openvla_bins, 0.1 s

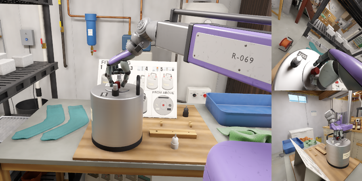R -71 -28 808, -1 94 33, -98 -8 19, 26, tips 15 27 122, 24 68 123, 6 68 123, -9 31 78, -18 32 70. Base. Camera 490, 3 -95 -32

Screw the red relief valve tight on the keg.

128 128 128 128 95 116 71 128 128 128 128 128 128 128 128 128 128 128 128 128 128 128 128 128 128
